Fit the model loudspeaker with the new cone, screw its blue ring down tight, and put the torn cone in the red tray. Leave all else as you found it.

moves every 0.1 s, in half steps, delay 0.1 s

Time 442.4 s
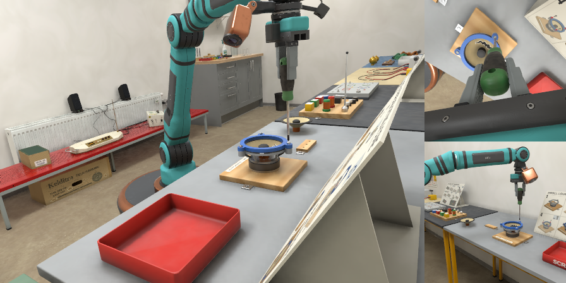C517 R545522437500600500512500401031

R501512503500514500500
R499504502500430500500
R498504499500378500500
R500504500502362501500
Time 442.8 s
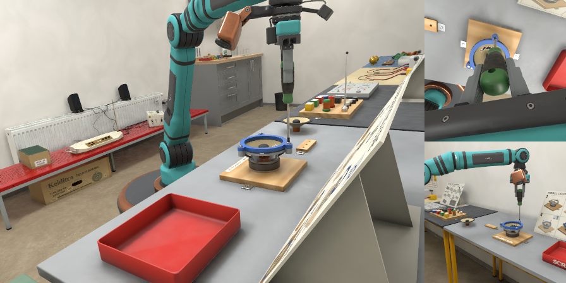C517 R545523437500600500506500400031

R500504500500358500500
R500504500500358500500
R499504502500358500500
R500504500500358500500
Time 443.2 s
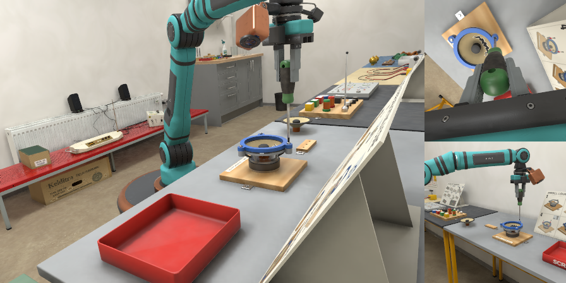C517 R545523436500600500576500435031

R501504503500356500500
R502504501500356500500
R501504503500356500500
R501504503500358500500
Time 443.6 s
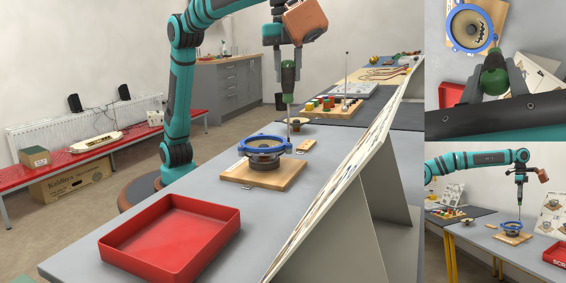C517 R546523436500600500600500501031

R501504503500358500500
R501504503500358500500
R501504503502358501500
R499504502502358501500
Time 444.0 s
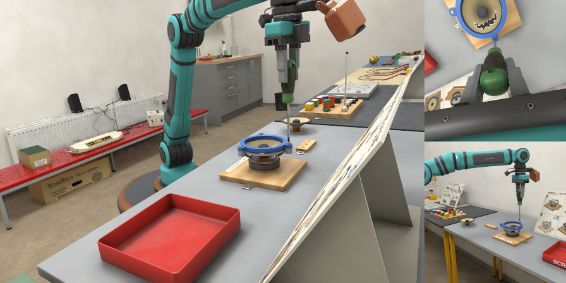C517 R546523437500600500560500580031

R499504502500358500500
R499504502500356500500
R499504502500356500500
R501504503500356500500
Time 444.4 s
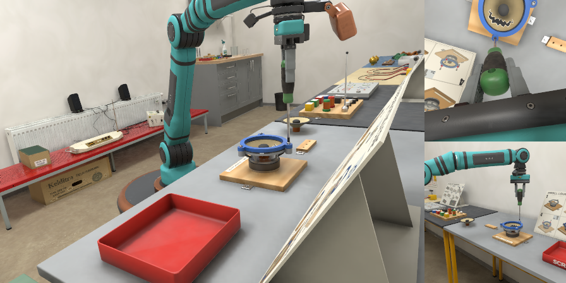C517 R546523437500600500494500600031

R499504502500358500500
R498504503500358500500
R498504503500358500500
R498504503500384500500
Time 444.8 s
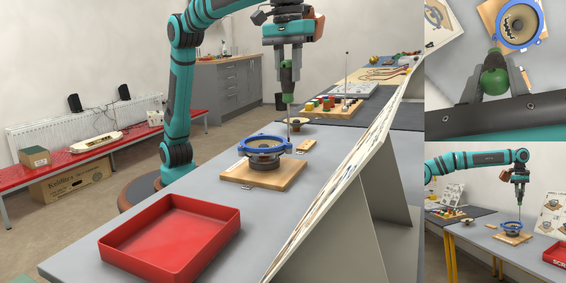C517 R546523437500600500417500556031

R499504502500428500500
hold
hold
hold
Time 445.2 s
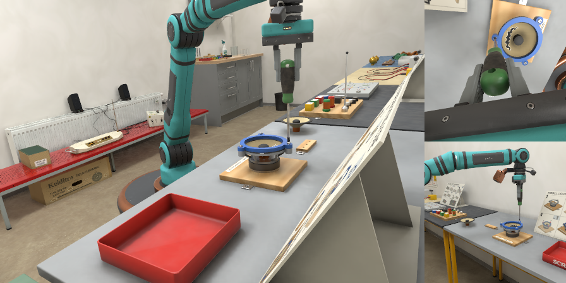C517 R546523437500600500402500518031

R501504503
R501502503500498500500
R501494503
R501486503500508500500
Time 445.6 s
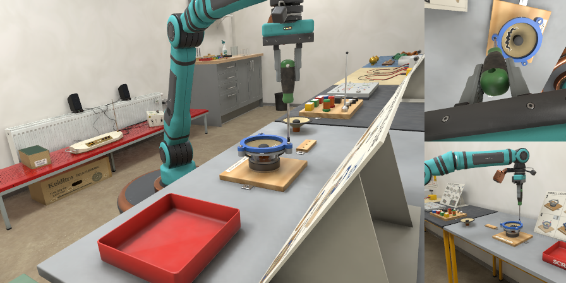C517 R546523437500600500402500518031

R499484502500548500500
R499486502500594500500
R500492500500626500500
R501496498500636500500
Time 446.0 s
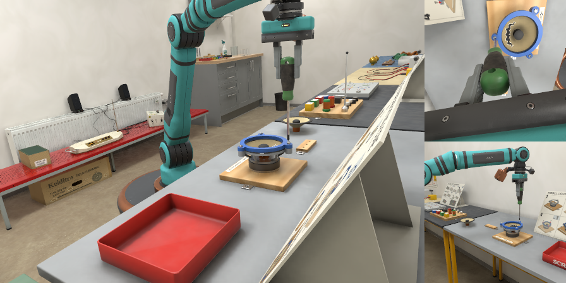C517 R546521437500600500417500556031

R500496500498638499500
R500496500498640499500
R499498502498640499500
R500498500498640499500
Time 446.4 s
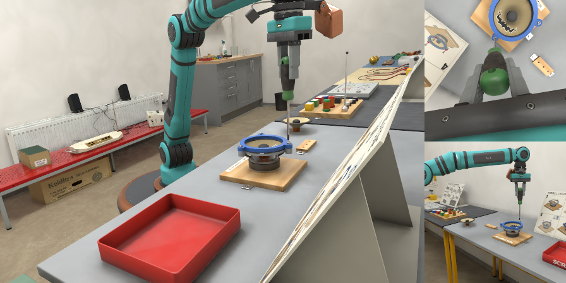C517 R546521437500600500484500599031

R497498501500640500500
R497496501500640500500
R497496501500640500500
R499496502498640499500
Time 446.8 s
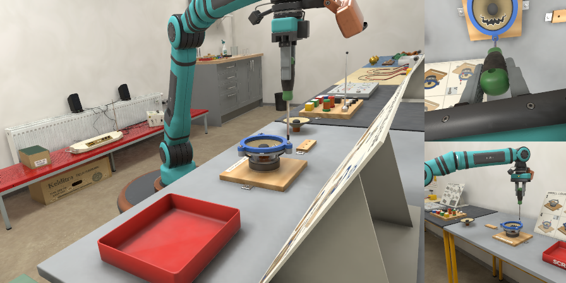C517 R546521436500600501560499580031

R499496502497640501500
R496496502499640502500
R496498502499640502500
R496498502500640500500
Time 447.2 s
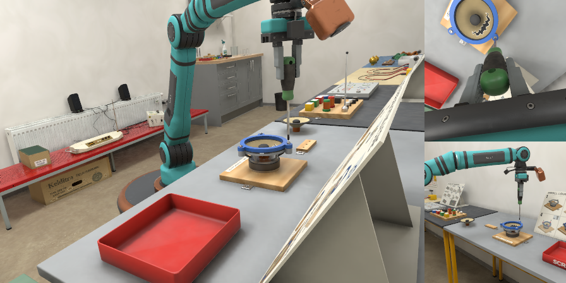C517 R546521436500600500599500511031

R498498503500640500500
R498496503500640500500
R499496504502640501500
R499496504502640501500
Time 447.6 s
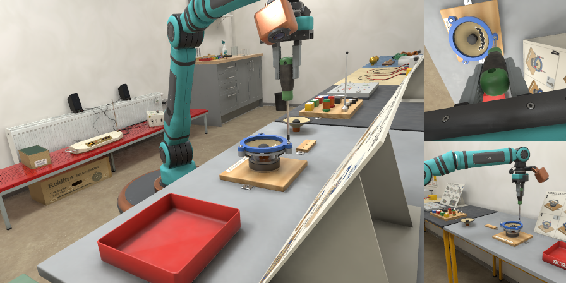C517 R545521436501600500582499443031

R499496504502640501500
R499500504500640500500
R499510504500640500500
R499514504500608500500
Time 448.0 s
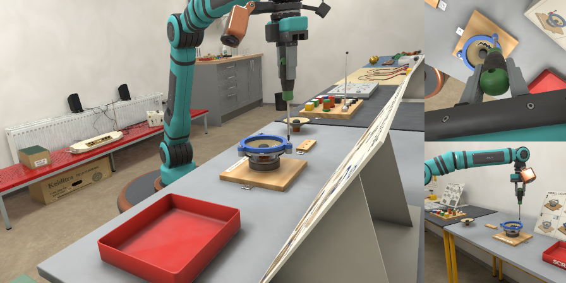C517 R545522437501600500505499400031

R501512503502524501500
R499506502502438501500
R500504500502382501500
R500504500500362500500
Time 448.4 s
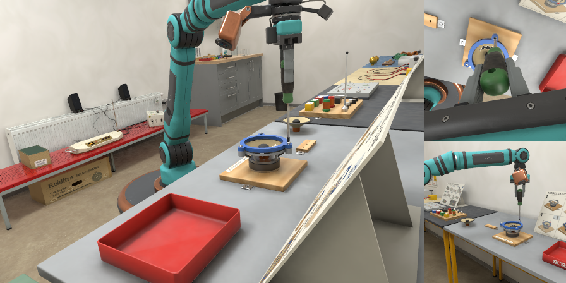C517 R545523437500600500504500400031

R500504500500358500500
R499504502500358500500
R500504500500358500500
R500504500500358500500
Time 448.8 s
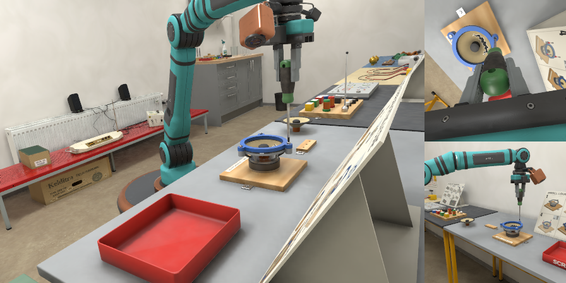C517 R545523436500600500581500441031

R500504500500358500500
R502504501500356500500
R501504503500356500500
R501504503500356500500
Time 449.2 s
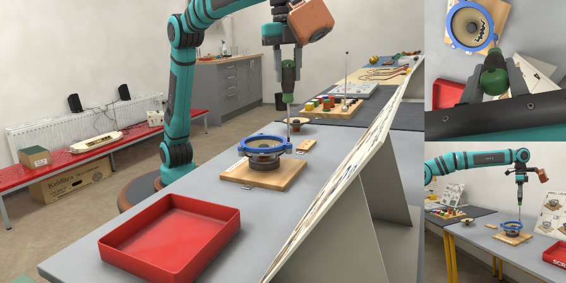C517 R546523436500600500598500519031

R501504503500358500500
R501504503500358500500
R501504503500358500500
R501504503500358500500
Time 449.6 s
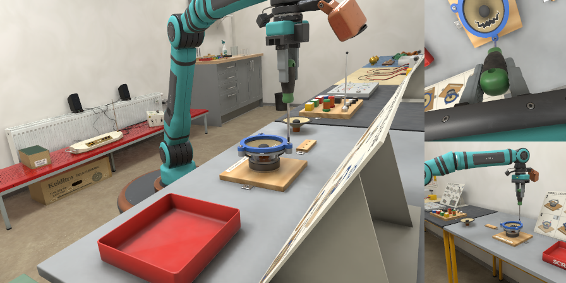C517 R546523437500600500553500585031

R499504502500358500500
R499504502500358500500
R499504502500358500500
R499504502500358500500
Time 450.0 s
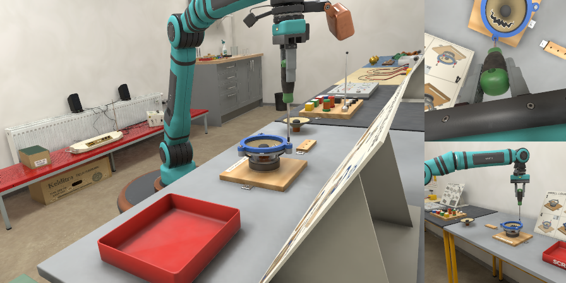C517 R546523437500600500475500597031

R501504503500358500500
R499504502500356500500
R498504503500356500500
R498498503500380500500
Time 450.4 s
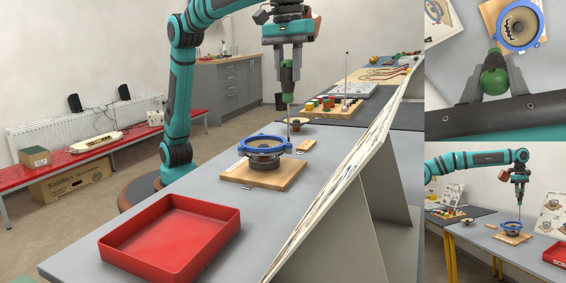C517 R546523437500600500418500557031

R501490503500424500500
R501484503500490500500
R501484503500558500500
R501488503500606500500
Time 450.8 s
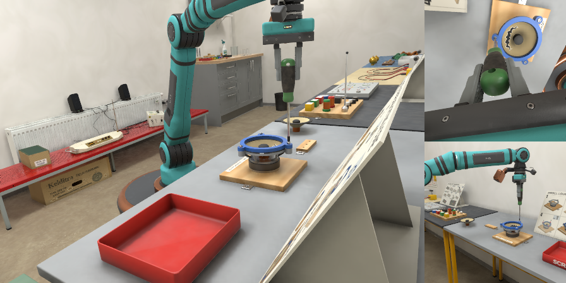C517 R546521437500600500405500530031

R500494500500630500500
R501498498500638500500
R500498500498640499500
R500496500498640499500
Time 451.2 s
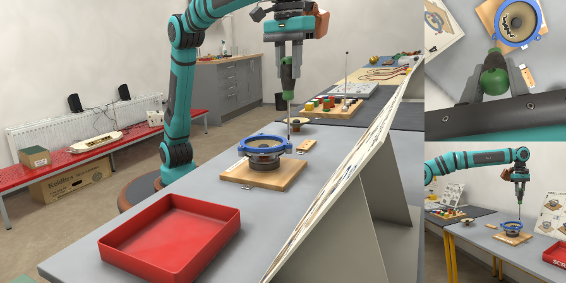C517 R546521437500600500453500588031

R499496502498640499500
R497496501500640500500
R497498501500640500500
R497498501500640500500
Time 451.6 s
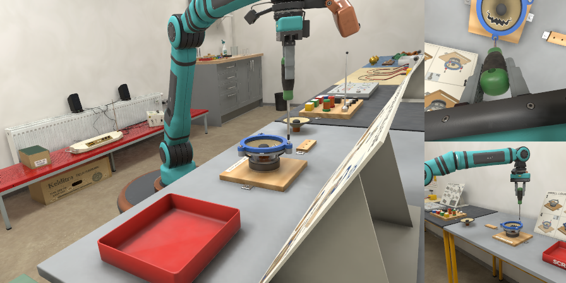C517 R546521436500600501532499595031

R497496501498640499500
R497496501497640501500
R497496501499640502500
R499498502500640500500
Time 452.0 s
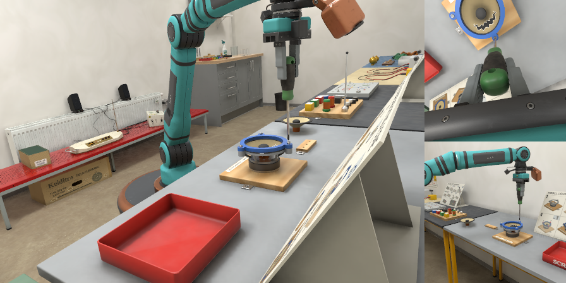C517 R546521436500600500591500542031

R498498503500640500500
R498496503500640500500
R497496505499640502500
R498496503499640502500
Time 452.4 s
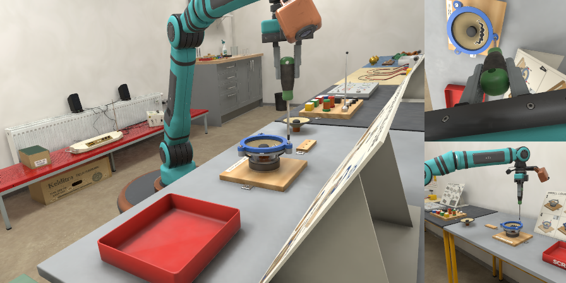C517 R545521436501600500593499463031

R498498503502640501500
R499496504500640500500
R499496504502640501500
R499496504500640500500
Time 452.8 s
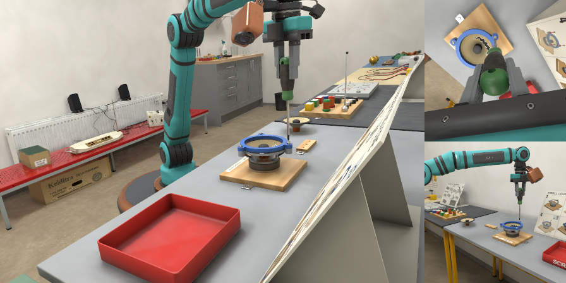C517 R545521437500600500536500407031

R499496504500640500500
R499498504500608500500
R499496504502564501500
hold
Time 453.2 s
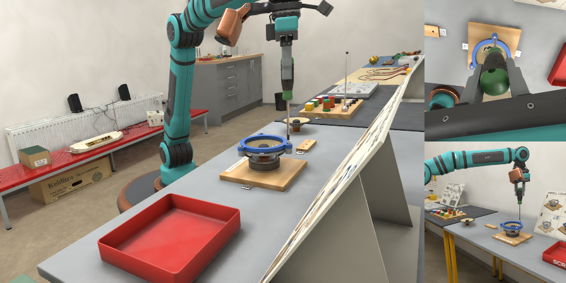C517 R545521437500600499472499404031

hold
hold
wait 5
R501508503
R501516503500494500500
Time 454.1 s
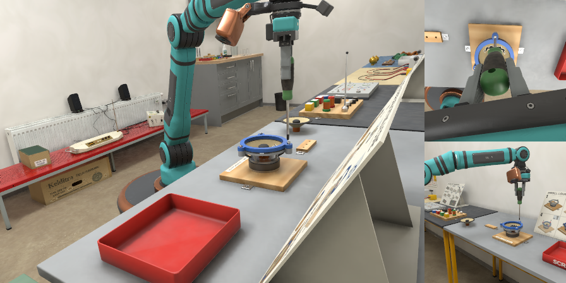C517 R545521437500600500469500405031

R501516503500456500500
R500510500500410500500
R501510498500376500500
R501510498501362498500
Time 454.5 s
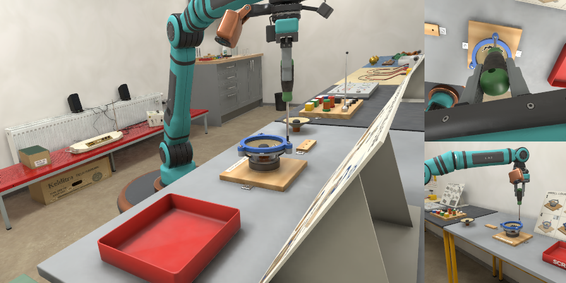C517 R545522437500600500498500400031

R502510501501360498500
R502510501501358498500
R502510501501358498500
R502510501503358499500
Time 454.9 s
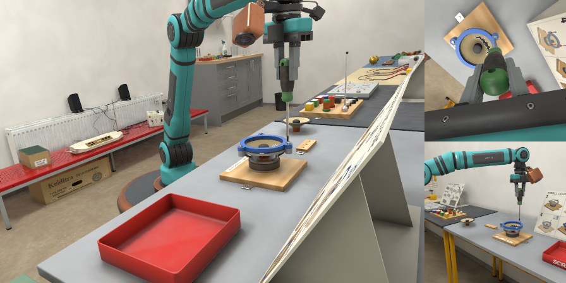C517 R545522437499600499571500430031

R502510501503358499500
R501510503503360499500
R501510503503360499500
R501510503503360499500
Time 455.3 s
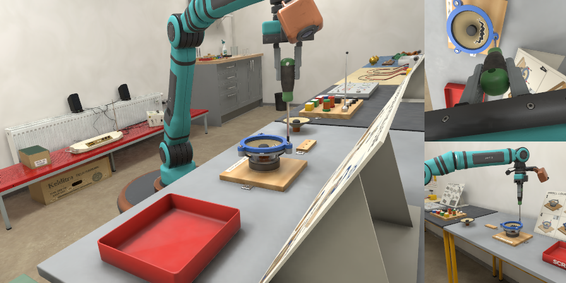C517 R546522436500600498600500503031

R501510503504358501500
R501510503503358502500
R501510503503358502500
R499510504503358502500
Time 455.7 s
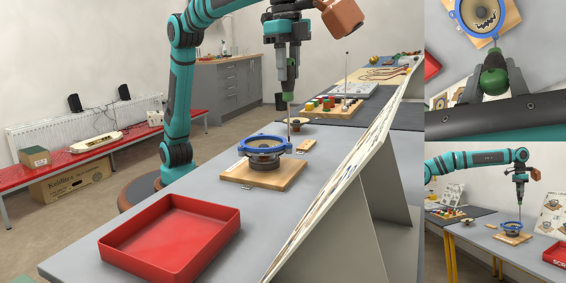C517 R546522436500600498574501568031

R499510504503358502500
R499510504503358502500
R498510503503360502500
R498510503502360504500
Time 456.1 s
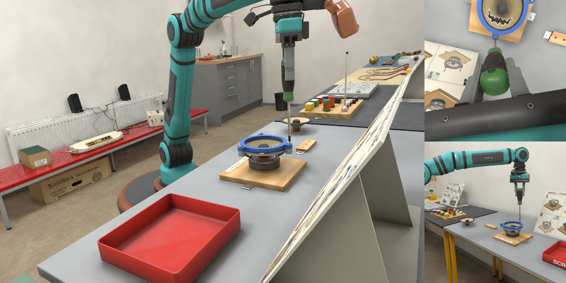C517 R546522437501600499491502600031

R498510503502360504500
R498510503501358503500
R496510502501358503500
R497508501501370503500
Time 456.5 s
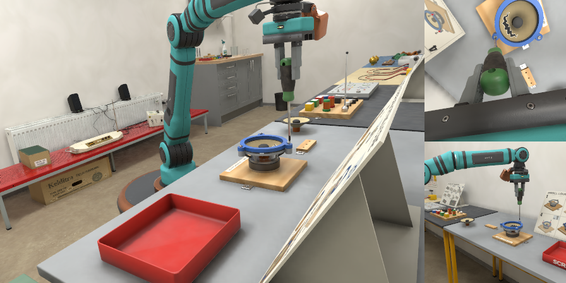C517 R546522437501600499421501562031

R497498501501412503500
R500492500501468503500
R500490500501540503500
R499490502499594502500
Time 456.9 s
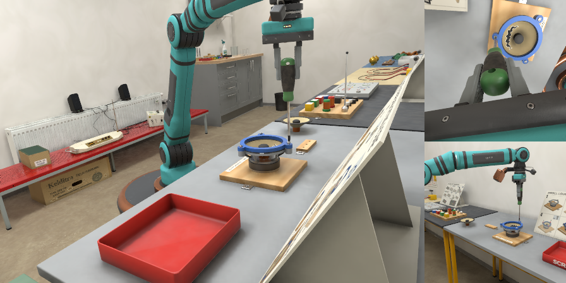C517 R546522437501600501402501520031

R501492503500626500500
R499496502498636499500
R500496500498640499500
R499496502498640499500
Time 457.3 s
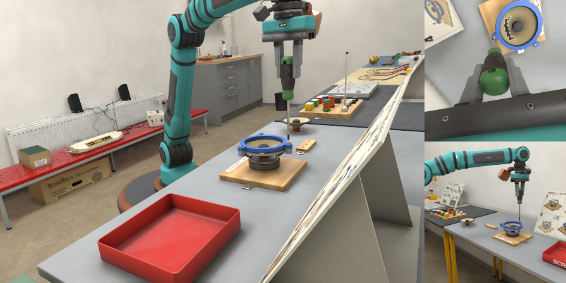C517 R546521437500600500439500579031

R499496502500640500500
R499498502500640500500
R498498499500640500500
R498498499498640499500
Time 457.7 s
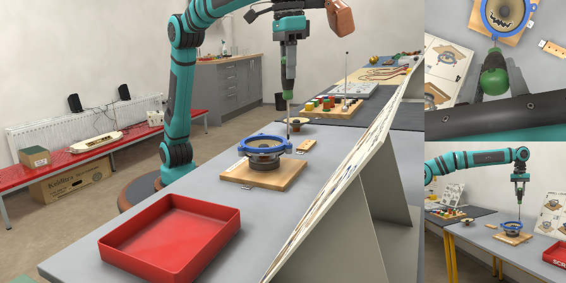C517 R546521437500600501516499599031

R497496501498640499500
R498496503497640501500
R498496503499640502500
R499496502499640502500
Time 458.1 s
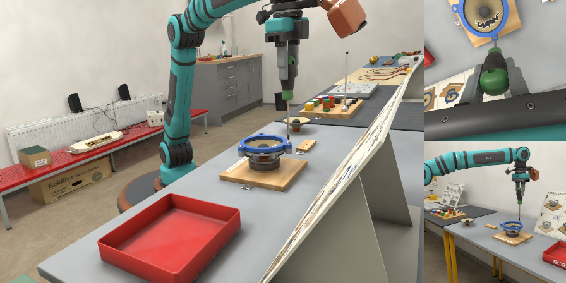C517 R546521436500600500583500556031

R499496502500640500500
R498496503500640500500
R498498503500640500500
R498498503500640500500
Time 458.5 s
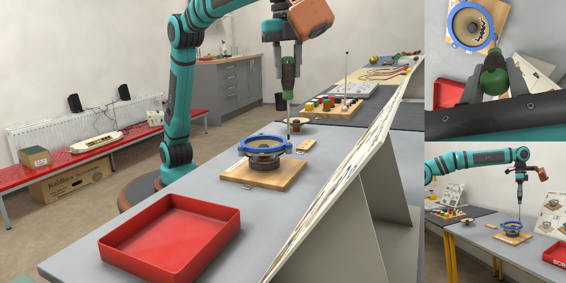C517 R546521436501600500598499478031

R498498503499640502500
R498496503502640501500
R499496504502640501500
R499496504502640501500
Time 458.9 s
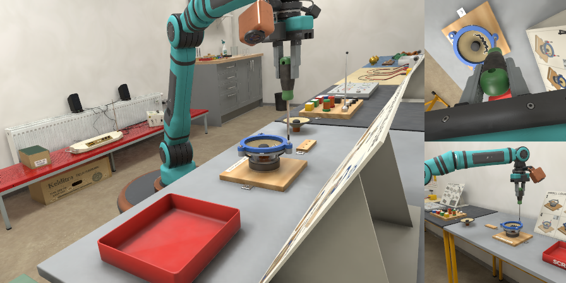C517 R545521437500600500551500414031

R499496504500640500500
R499496504500620500500
R501496503500578500500
hold
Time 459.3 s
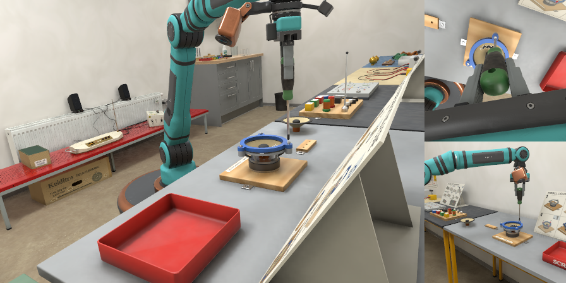C517 R545521437500600499484500401031

hold
hold
hold
R498506503
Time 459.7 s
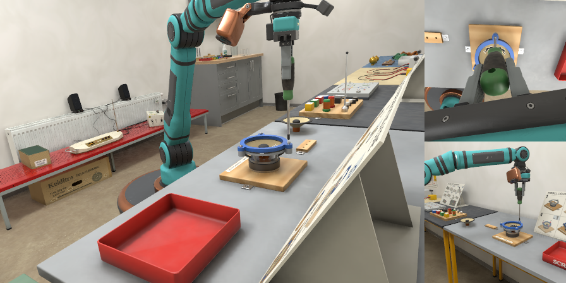C517 R546521437500600500469500405031

R499514502500494500500
R499514502500456500500
R499508502500412500500
R499504502502378501500
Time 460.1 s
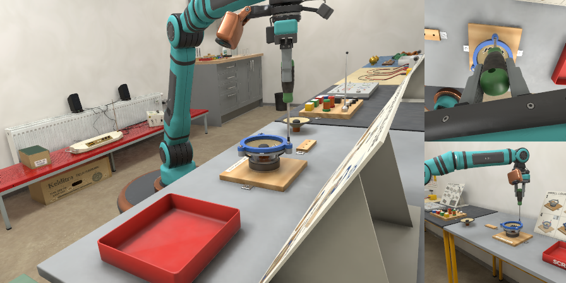C517 R545523437500600499489500401031

R499504502502364501500
R499504502502360501500
R499504502500358500500
R499504502500358500500
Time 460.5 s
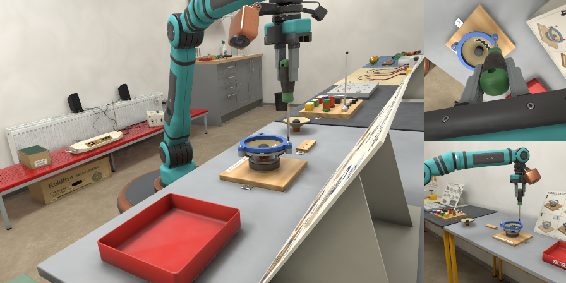C517 R545523437500600500563499422031

R501504503502358501500
R501504503502364501500
R501504503502376501500
R501504503500390500500
